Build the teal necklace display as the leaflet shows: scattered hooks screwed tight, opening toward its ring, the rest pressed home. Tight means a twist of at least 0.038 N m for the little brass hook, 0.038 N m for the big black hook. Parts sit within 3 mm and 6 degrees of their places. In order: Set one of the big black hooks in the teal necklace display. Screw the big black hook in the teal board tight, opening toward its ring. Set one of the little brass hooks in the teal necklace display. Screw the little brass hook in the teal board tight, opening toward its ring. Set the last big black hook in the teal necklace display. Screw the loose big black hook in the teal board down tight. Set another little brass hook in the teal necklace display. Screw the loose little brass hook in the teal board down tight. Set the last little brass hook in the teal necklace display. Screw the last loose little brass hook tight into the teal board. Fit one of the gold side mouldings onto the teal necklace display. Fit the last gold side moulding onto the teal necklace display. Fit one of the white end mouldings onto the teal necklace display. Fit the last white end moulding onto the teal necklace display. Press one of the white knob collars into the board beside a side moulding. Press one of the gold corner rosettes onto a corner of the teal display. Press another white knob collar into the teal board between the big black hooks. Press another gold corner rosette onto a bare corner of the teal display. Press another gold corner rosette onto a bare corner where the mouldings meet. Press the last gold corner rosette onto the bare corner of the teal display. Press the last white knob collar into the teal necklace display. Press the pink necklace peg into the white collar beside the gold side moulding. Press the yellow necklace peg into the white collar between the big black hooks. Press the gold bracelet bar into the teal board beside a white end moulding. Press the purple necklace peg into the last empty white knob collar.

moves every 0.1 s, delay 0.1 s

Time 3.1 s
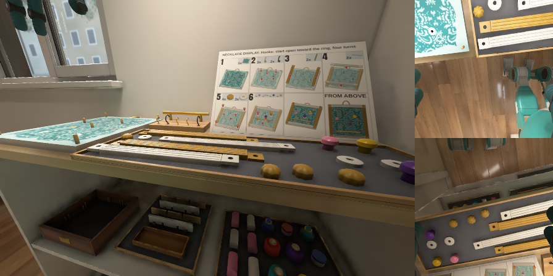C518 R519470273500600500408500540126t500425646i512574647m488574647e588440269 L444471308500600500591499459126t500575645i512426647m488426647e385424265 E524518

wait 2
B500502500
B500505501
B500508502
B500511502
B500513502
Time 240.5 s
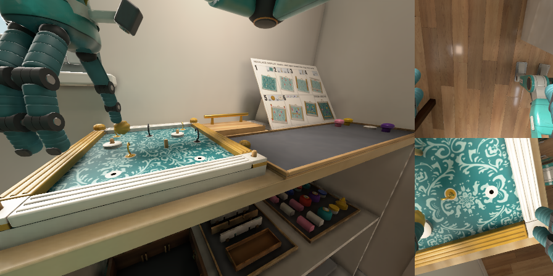C517 R460509295500600500513500401118t500426645i512561647m488560647e528458326 L385493245494600496592507539126t500575645i512426647m488426647e376438174 E477517

Ri500489500m500489500
Ri500488499m500488497
Ri500488495m500488494
Ri500488491m500487489
Ri500487485m500487486
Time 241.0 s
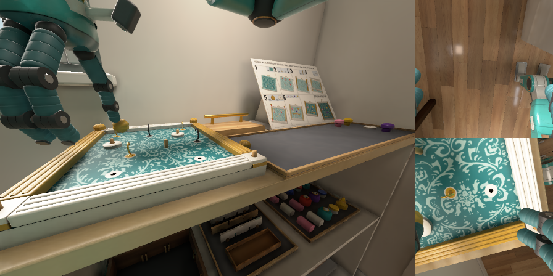C517 R460509294500600500513500401099t500426645i512542644m488541643e527458326 L385493245494600496592507539126t500575645i512426647m488426647e376438174 E477517

Ri500489488m500489489
Ri500490492m500490494
Rt500506501i500502501m500502501
Rt500515502i500501503m500501502
Rt500522503i500498502m500499501
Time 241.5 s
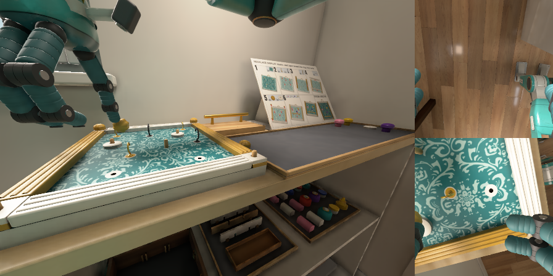C517 R460509294500600500513500401084t500429646i512530632m488529632e527458326 L385493245494600496592507539126t500575645i512426647m488426647e376438174 E477517

Rt500525502i500492498m500493498
Ri500492498
hold
Ri500498500
hold
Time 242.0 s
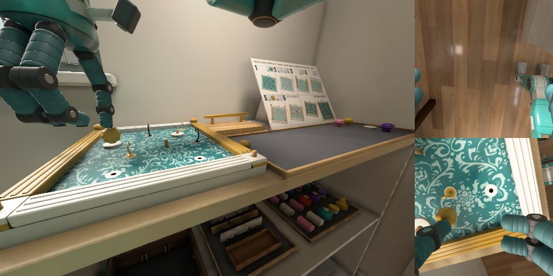C517 R460509295500600500513500401051t500456648i512524632m488524631e528458326 L385493245494600496592507539126t500575645i512426647m488426647e376438174 E477517

hold
hold
hold
hold
hold
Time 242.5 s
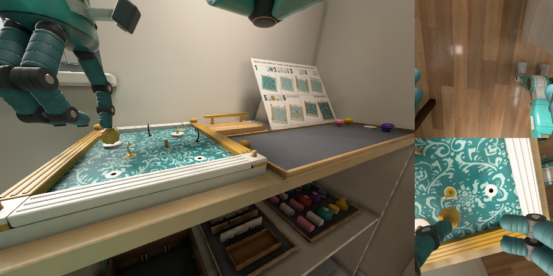C517 R460509295500600500513500401050t500456648i512523632m488523631e528458326 L385493245494600496592507539126t500575645i512426647m488426647e376438174 E477517

hold
hold
hold
hold
hold
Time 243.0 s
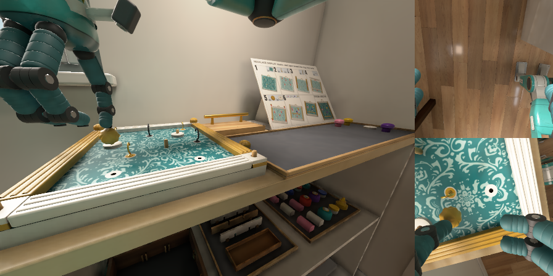C517 R460509295500600500513500401050t500456648i512523632m488523631e527458326 L385493245494600496592507539126t500575645i512426647m488426647e376438174 E477517

hold
hold
hold
hold
hold
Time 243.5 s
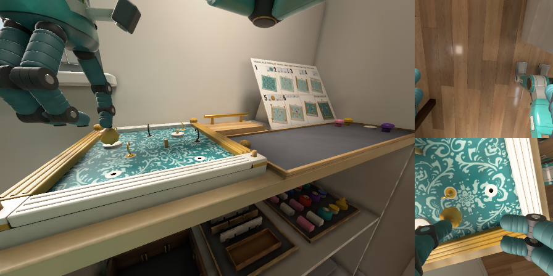C517 R460509295500600500513500401050t500456648i512523632m488523631e527458326 L385493245494600496592507539126t500575645i512426647m488426647e376438174 E477517

hold
hold
hold
hold
hold
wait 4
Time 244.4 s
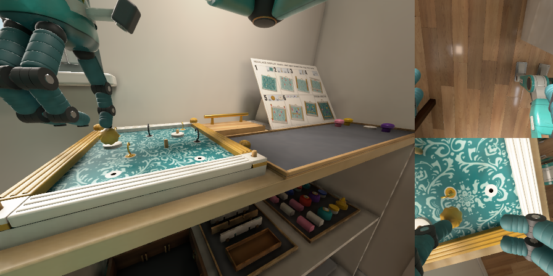C517 R460509294500600500513500401050t500456648i512523632m488523631e527458326 L385493245494600496592507539126t500575645i512426647m488426647e376438174 E477517

hold
hold
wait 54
R503501495497500500500
R505501489495500500500
R507501486494500500500
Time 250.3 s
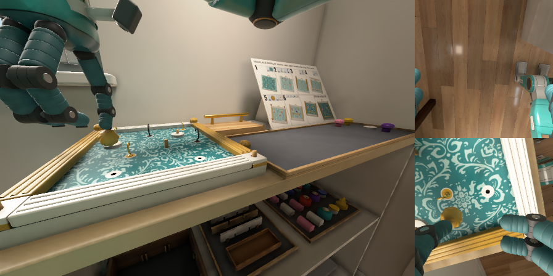C517 R461510293500600497513497401050t500456648i512523632m488523631e528459326 L385493245494600496592507539126t500575645i512426647m488426647e376438174 E477517

R507501485493500499500
R507503485493500499500
R506506487494500499500
R504509493496500499500
R501510497
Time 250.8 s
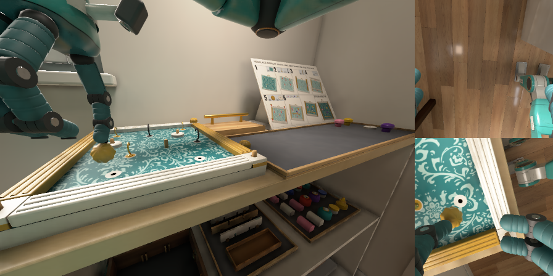C517 R464511285502599486513486402050t500456648i512523632m488523631e530462327 L385493245494600496592507539126t500575645i512426647m488426647e376438174 E477517

R500507499
R500503500
hold
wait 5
R499502500
R499504500
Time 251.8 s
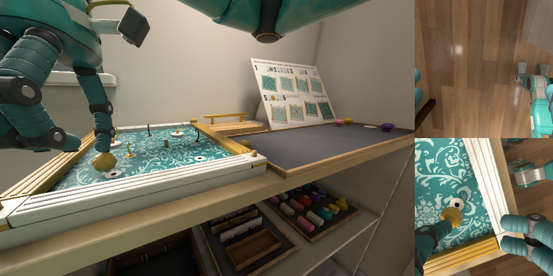C517 R464514285502599485513485402050t500456648i512523632m488523631e530464327 L385493245494600496592507539126t500575645i512426647m488426647e376438174 E477517

R500504500
R500503501
R500503501
R500504500
R500505500
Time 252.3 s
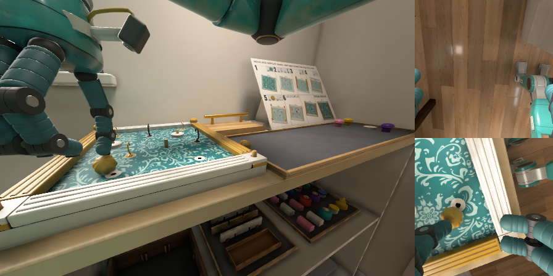C517 R464515285502599486513486402050t500456648i512523632m488523631e530465327 L385493245494600496592507539126t500575645i512426647m488426647e376438174 E477517

R500505500
R500505499499500500500
R501505499
R501505500t500506499i500497495m500496497
R500504501
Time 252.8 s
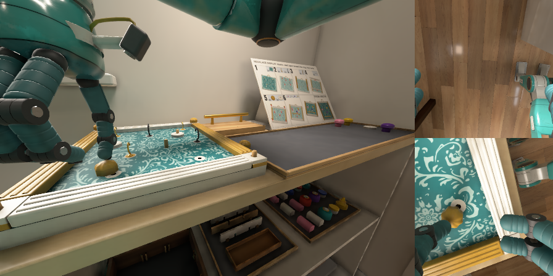C517 R464517285501599486513485402051t500456648i512523632m488523631e530466327 L385493245494600496592507539126t500575645i512426647m488426647e376438174 E477517

R500505501
R500505500i500500499m500499499
R500500499500500500500
R501500498499500500500
hold
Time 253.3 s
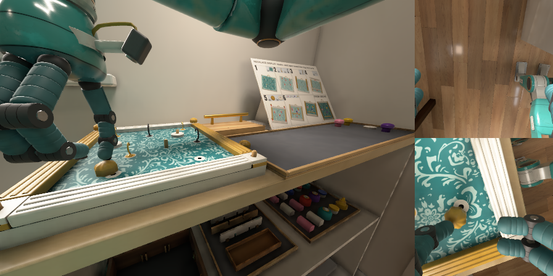C517 R464518286501599487513486402044t500459647i512520627m488520628e530466327 L385493245494600496592507539126t500575645i512426647m488426647e376438174 E477517

hold
hold
hold
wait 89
R500495499
R500490499499499500500
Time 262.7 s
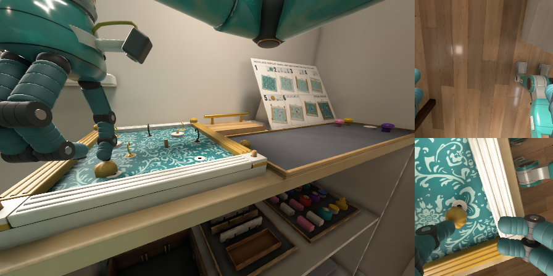C517 R464517286501599486513486402043t500460647i512521627m488520628e530466327 L385493245494600496592507539126t500575645i512426647m488426647e376438174 E477517

R499488503500492501500
R499490506502483502500
R499494509503474504500t500478498i500503503m500504503
R499499511502468505500t500482498
R500504511502465506500
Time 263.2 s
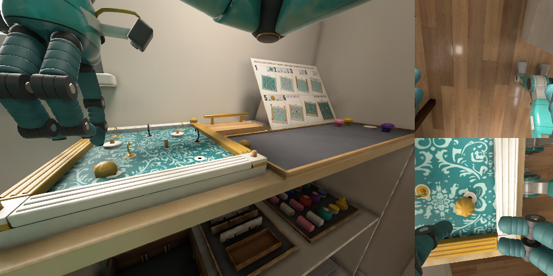C517 R464513289501599488543489410053t500451647i512522629m488521629e530464327 L385493245494600496592507539126t500575645i512426647m488426647e376438174 E477517

R500507509501464507500t500495499
R500509506500465506500
R499510504500468506500t500496501
R500508503500476505500t500497503i500496499m500496499
R500505503500484503500t500507504i500493497m500493497
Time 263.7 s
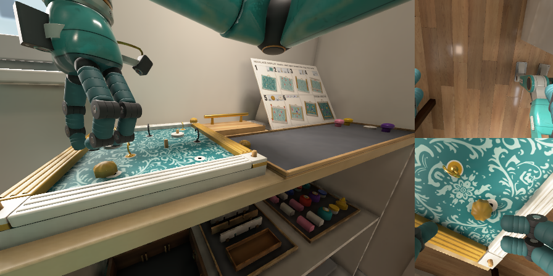C517 R463517292496599488588498453066t500440646i512523630m488523630e534469328 L385493245494600496592507539126t500575645i512426647m488426647e376438174 E477517

R500503502500492501500t500514503i500491496m500491496
R500501500t500514502i500493497
Rt500509500i500497499
R500500500500500500500t500486496i500508504m500508504
Rt500488496m500509504
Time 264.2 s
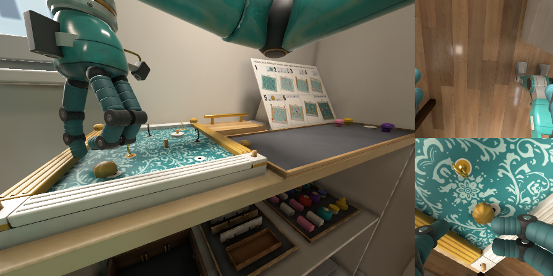C517 R464518293496599488593499462045t500453650i512515627m488515627e535471328 L385493245494600496592507539126t500575645i512426647m488426647e376438174 E477517

hold
Ri500504501
Rt500500499
Rt500499500
Rt500497502i500497498m500497498
Rt500505504i500493497m500493497
Rt500513504i500490496m500491496
Rt500514502i500493497
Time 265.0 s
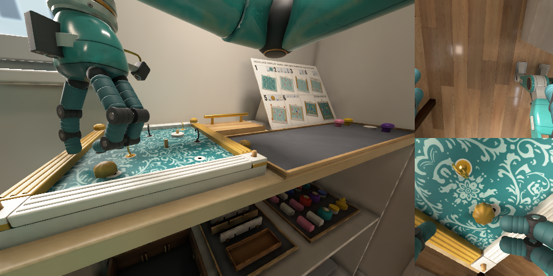C517 R464518293496599488593499462065t500440647i512521629m488521629e535471328 L385493245494600496592507539126t500575645i512426647m488426647e376438174 E477517

Rt500510501i500496499m500496499
Rt500506500m500499500
Rt500485496i500509504m500509504
Rt500488496
hold
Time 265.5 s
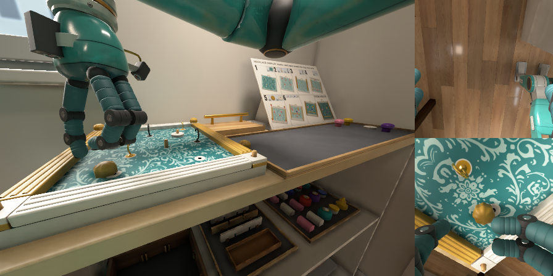C517 R464518293496599488593499462046t500452649i512516628m488516628e535471328 L385493245494600496592507539126t500575645i512426647m488426647e376438174 E477517

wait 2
Rt500498500
Rt500497502i500496498m500496498
Rt500506503i500493497m500493497
Rt500513503i500491496m500491496
Rt500514502
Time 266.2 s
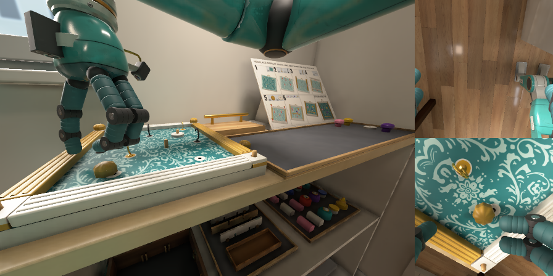C517 R464518293496599488593499462063t500441647i512521629m488521629e535471328 L385493245494600496592507539126t500575645i512426647m488426647e376438174 E477517

Rt500510501i500496499
Ri500499500m500499500
Rt500478496i500509504m500509504
R500500500500498500500t500485496
R500501500500496500500t500490496
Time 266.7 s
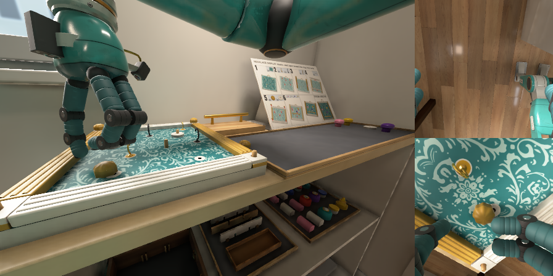C517 R464518293496599488593499462047t500452649i512516628m488516628e535471328 L385493245494600496592507539126t500575645i512426647m488426647e376438174 E477517

R500501500500493500500t500500498
R500502500500492500500
R500502500500491500500t500501500
R501502500500491501500t500498501
R501502500500491501500t500499502i500496498m500496498
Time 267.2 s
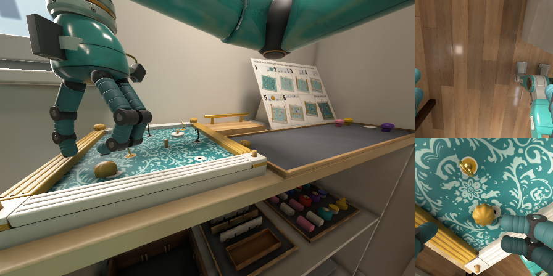C517 R464519293497599487596499472066t500441645i512523631m488523631e534471328 L385493245494600496592507539126t500575645i512426647m488426647e376438174 E477517

R500502500500491500500t500508504i500492497m500492497
R500507500500493500500t500515503i500491496m500491496
R500514500500496500500
R501520499t500511501i500497499m500497499
R503524499t500510501
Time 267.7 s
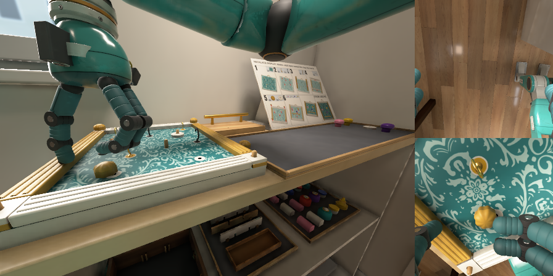C517 R463520293496599488599503487052t500446648i512515627m488515627e534472328 L385493245494600496592507539126t500575645i512426647m488426647e376438174 E477517

R504524498t500509501
R504523498i500497500m500497500
Rt500504502i500499501m500499501
Rt500508502i500497500m500498500
Rt500509502m500498500
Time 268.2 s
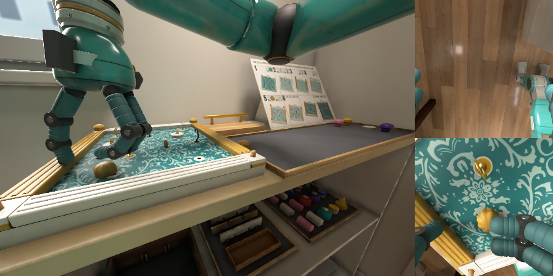C517 R462521294490599489599509488049t500447647i512514627m488514627e537474329 L385493245494600496592507539126t500575645i512426647m488426647e375438174 E477517

R503521499t500510502
Ri500498499m500498499
Rt500510502
Rm500499500
Rm500499500
hold
Rt500510502
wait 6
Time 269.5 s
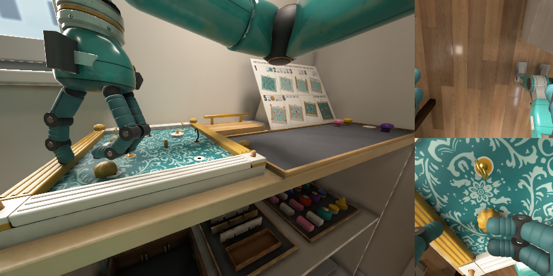C517 R462521294489599489599509488046t500447646i512510627m488510627e537474329 L385493245494600496592507539126t500575645i512426647m488426647e375438174 E477517

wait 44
R504515498
R504508498
R503501499
R503496499
R501492499501500494500
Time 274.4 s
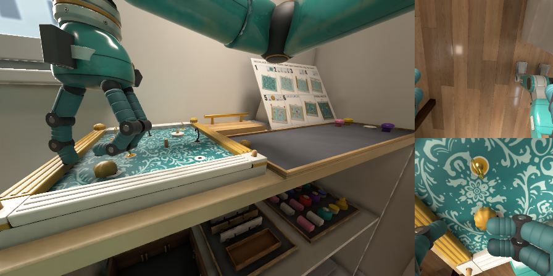C517 R464520293495599487599503488040t500454648i512510627m488510627e536473329 L385493245494600496592507539126t500575645i512426647m488426647e376438174 E477517

R500489499504500497500
R500491499506500498500t500476497i500503504m500503504
R500493499506500498500t500484497
R500494499506500499500
R499494499505500500500i500501501m500501501
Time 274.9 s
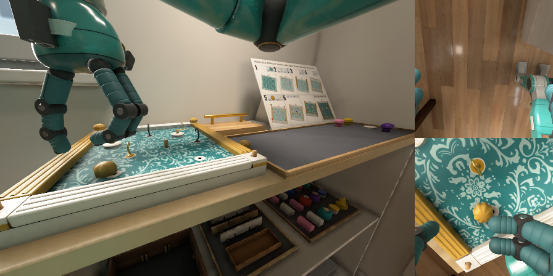C517 R464515293499600496599500488055t500441646i512513630m488513630e531468328 L385492245494600496592507539126t500575645i512426647m488426647e376438174 E477517

hold
R500499500
Rt500495502i500498499m500498499
Rt500502503i500495497m500494497
Rt500511504i500491495m500491495
Rt500514503
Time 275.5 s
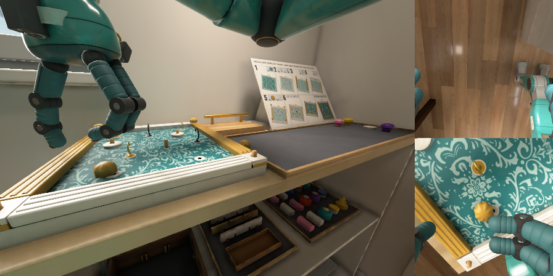C517 R464514293499600499599501488056t500438647i512512629m488511630e530466327 L385493245494600496592507539126t500575645i512426647m488426647e376438174 E477517

Rt500511502i500495498m500496498
Rt500501501i500507509m500507509
Rt500486499i500536523m500536523
Rt500475496i500558522m500557522
Rt500477495i500559511m500557512
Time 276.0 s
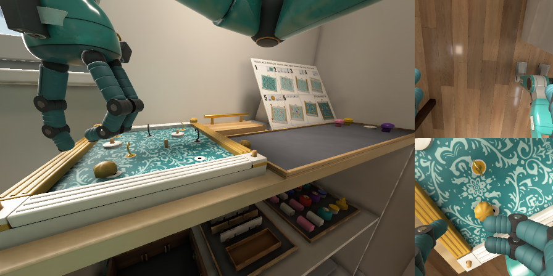C517 R464514293499600499599501488040t500451650i512508631m488508631e530466327 L385493245494600496592507539126t500575645i512426647m488426647e376438174 E477517

Rm500540499
Rt500494498i500519496
Rm500509497
hold
Rt500503500i500498499m500498499
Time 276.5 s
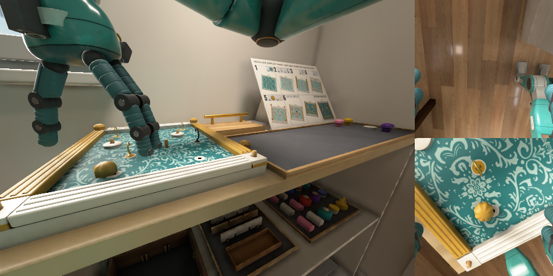C517 R464514293499600499599501488126t500425645i512572647m488572647e530466327 L385493245494600496592507539126t500575645i512426647m488426647e376438174 E477517

R502501496t500512500i500489500m500489500
R504501491t500512500i500488500m500488500
R505500488499500499500t500511500i500488500m500488500
R506500487t500508500i500489500m500489500
R506500486498500500500t500506500i500489500m500489500
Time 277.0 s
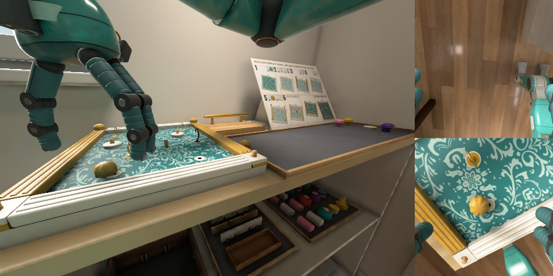C517 R465514290500600499599500488107t500437646i512561647m488561647e530466327 L385493245494600496592507539126t500575645i512426647m488426647e376438174 E477517

R506500486t500505500i500489500m500488500
R506500486498500500500t500505500i500489499m500489499
R506500486497500500500t500507499i500489494m500488494
R503501493497500500500t500508499i500488489m500488489
R499500502497500500500t500509499i500487485m500487485
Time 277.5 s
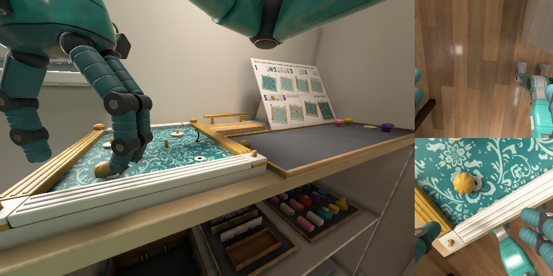C517 R468514282500600495599500488081t500446646i512544645m488544645e529467327 L385493245494600496592507539126t500575645i512426647m488426647e376438174 E477517

R496500509497500500500t500509496i500489489m500489489
R495500512497500500500t500509493i500489494m500490494
R494501514t500510489i500497498m500497498
R494501515499500501500t500512487i500495499m500495499
R494503514499500501500t500511491
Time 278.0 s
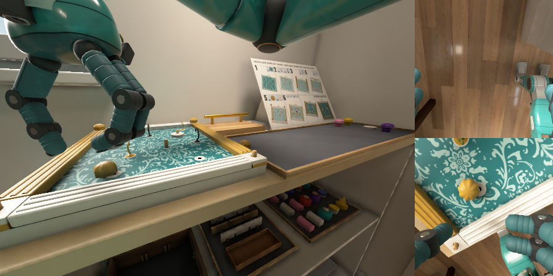C517 R467514285500600490599499488052t500459641i512528631m488528631e531469328 L385493245494600496592507539126t500575645i512426647m488426647e376438174 E477517

R494504513499500500500t500508495i500497500
R495506511499500500500t500506499i500498500m500498500
R497508509499500500500t500496504i500498500m500498500
R499507505499500500500t500503500i500499500m500499500
hold
